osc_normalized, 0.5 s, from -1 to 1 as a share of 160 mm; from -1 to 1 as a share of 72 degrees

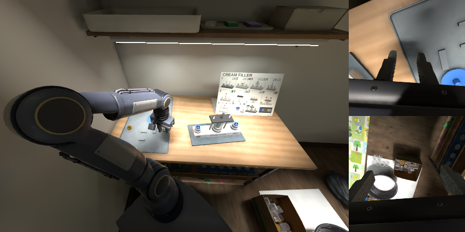R 325 -344 242, 0 0 -100, 47 88 0, 110. L 258 346 127, 0 0 -100, -27 96 0, 34. Base. Head 43 47. Camera 29 54 647, 50 46 -73, 68 -73 0

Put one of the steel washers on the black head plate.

[0.000, 0.000, 0.000, 0.000, 0.000, 0.000, -1.00, -0.518, 0.356, -0.297, 0.000, -0.002, 0.261, 0.39, 0.000, 0.000, 0.000, 0.000, 0.000]
